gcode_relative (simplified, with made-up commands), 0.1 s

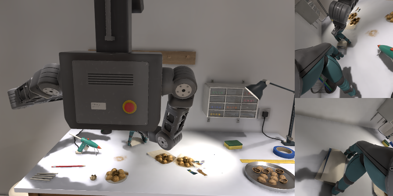R 495 -35 766, 1 -1 -100, 59 -80 1, 96, tips 15 -11 123, 21 104 125, 4 101 125, -12 97 122. L 503 240 889, 1 4 -100, -4 100 4, 96, tips 15 11 123, 21 -104 125, 4 -105 125, -12 -105 122. Base. Camera -762 -145 1395, 97 4 -25, 4 -100 2

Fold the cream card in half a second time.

T1 G91 G1 X-0.1 Y0.1 Z1.7 A0.0 B0.0 C0.0 S81.6
T1 M100 (index) 0.0 -1.0 0.0
T2 G91 G1 X0.0 Y0.0 Z0.0 A0.0 B0.0 C0.0 S95.9
